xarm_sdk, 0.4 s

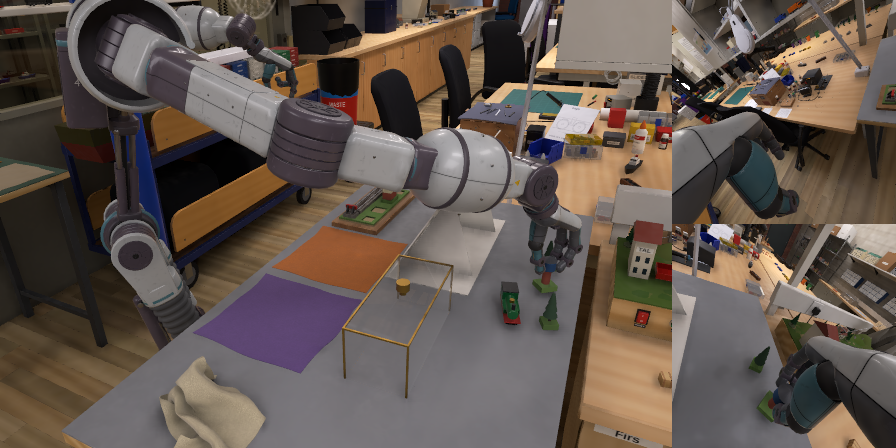R 730 -666 922, 0 0 -100, 100 -5 0, 24, tips 21 35 153, 34 80 155, 9 78 154. L 523 403 1127, 0 0 -100, -100 0 0, 35, tips 21 -20 153, 21 -96 155, 9 -54 93. Base. Camera -97 -1350 1506, 38 82 -44, 90 -44 -3
right.set_servo_cartesian([730.1, -666.4, 921.9, -179.9, -0.2, 87.0])
right.set_gripper_position(171)
right.move_thumb(21.3, 34.8, 153.0)
right.move_index(33.6, 80.3, 154.6)
right.move_middle(8.6, 78.1, 154.1)
left.set_servo_cartesian([522.6, 403.0, 1127.2, 179.9, 0.2, -89.9])
left.set_gripper_position(251)
left.move_thumb(21.3, -19.8, 152.8)
left.move_index(21.5, -96.2, 154.6)
left.move_middle(8.8, -54.4, 92.7)
base.move(0.0, 0.0, 0.0)

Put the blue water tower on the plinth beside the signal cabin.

right.set_servo_cartesian([709.1, -676.9, 983.5, -179.6, 0.2, 88.3])
right.set_gripper_position(65)
right.move_thumb(21.5, 39.4, 152.0)
right.move_index(33.1, 77.3, 153.8)
right.move_middle(8.7, 77.1, 153.3)
left.set_servo_cartesian([522.0, 403.1, 1127.8, 179.9, 0.2, -89.9])
left.move_thumb(21.2, -19.8, 152.8)
left.move_index(21.8, -96.2, 154.6)
left.move_middle(8.8, -54.6, 91.9)
base.move(0.0, -0.2, 0.0)
